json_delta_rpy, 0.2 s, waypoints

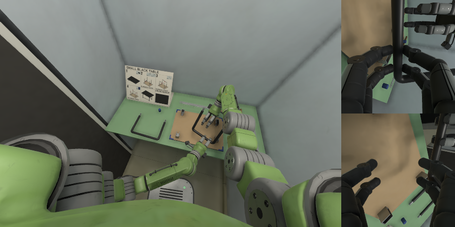R 534 -203 114, -45 30 -84, -70 47 54, 66, tips 18 -41 146, 18 41 146, -18 41 146, -18 -41 147. L 409 -193 114, 78 -52 -34, 29 -19 94, 10, tips 19 12 146, 18 -14 145, -18 -13 145, -18 13 146. Base. Camera 105 7 834, 56 7 -83, 12 -99 0

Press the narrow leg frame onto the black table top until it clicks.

{"right": {"position": {"x": -0.4, "y": 0.3, "z": 0.2}, "thumb": {"thumb_x": 0.0, "thumb_y": 0.2, "thumb_z": 0.0}, "index": {"index_x": 0.0, "index_y": 0.4, "index_z": 0.2}, "middle": {"middle_x": 0.0, "middle_y": 0.4, "middle_z": 0.2}, "ring": {"ring_x": 0.0, "ring_y": -0.5, "ring_z": 0.0}}, "left": {"position": {"x": 1.0, "y": 0.3, "z": 0.7}, "rotation": {"roll": 0.2, "pitch": -0.2, "yaw": 0.0}, "grip": 0.00, "thumb": {"thumb_x": -0.1, "thumb_y": -30.7, "thumb_z": -18.9}, "index": {"index_x": 0.0, "index_y": 39.1, "index_z": -23.1}, "middle": {"middle_x": 0.0, "middle_y": 37.1, "middle_z": -22.0}, "ring": {"ring_x": 0.0, "ring_y": -40.4, "ring_z": -28.5}}, "base": {"forward": 0.1, "left": 0.2, "turn_left": 0.0}}
